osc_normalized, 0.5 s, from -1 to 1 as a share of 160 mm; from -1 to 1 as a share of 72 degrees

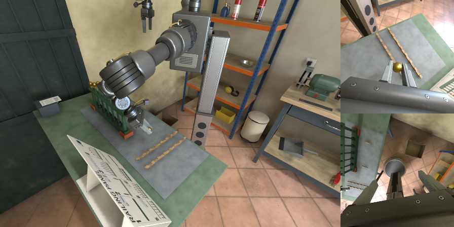R 361 -139 506, 0 0 -100, 0 -100 0, 110. L 166 442 146, -56 -15 -81, -25 97 0, 23. Base. Camera -37 1026 710, 14 -79 -60, -98 -21 6

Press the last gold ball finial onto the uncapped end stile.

[0.000, 0.000, 0.000, 0.000, 0.000, 0.000, -1.00, 0.620, -0.237, 0.372, -0.018, 0.031, 0.222, 0.98, 0.000, 0.000, 0.000]
